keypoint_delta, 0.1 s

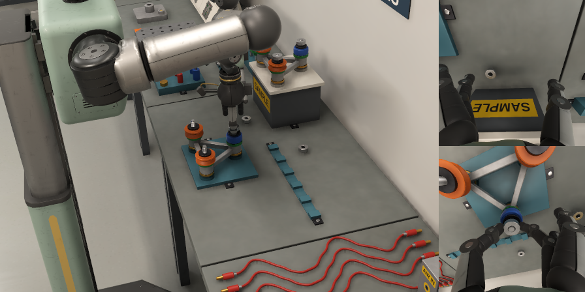R -14 948 1515, 1 100 0, 0 0 100, 23, tips 0 -22 145, 23 78 145, 0 19 146, -23 77 145. L -11 972 1774, 1 100 0, -14 0 99, 126, tips 0 76 145, 23 -102 129, 0 -74 147, -23 -102 130. Base. Camera 1067, -3 56 83, 100 6 0

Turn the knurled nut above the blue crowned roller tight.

R501500501486499517511500481t500504499i500500500m500494498r500500500 L500500500t500500500i500500501m500500500r500500500 B500500500
